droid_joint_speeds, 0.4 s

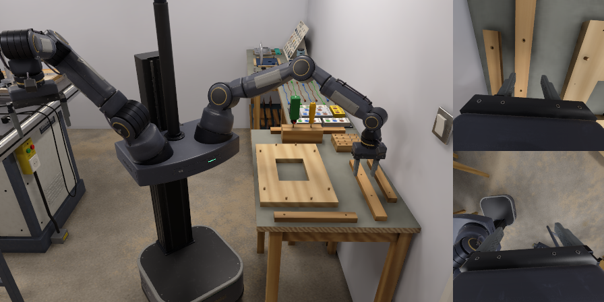R joints -30 -28 -41 91 -39 104 -20, 206 -483 402, 0 0 -100, 0 -100 0, 110. L joints 32 56 8 51 -26 66 -56, 568 497 75, 0 0 -100, -60 -80 0, 53. Torso joints 585. Base. Camera 1216 -540 810, -73 47 -49, 55 83 -2

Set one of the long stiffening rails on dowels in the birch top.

[0.00, 0.00, 0.00, 0.00, 0.00, 0.00, 0.00, 0.00, 0.03, 0.11, 0.01, -0.22, 0.01, 0.09, -0.10, 0.52, 0.000, 0.000, 0.000, 0.000]
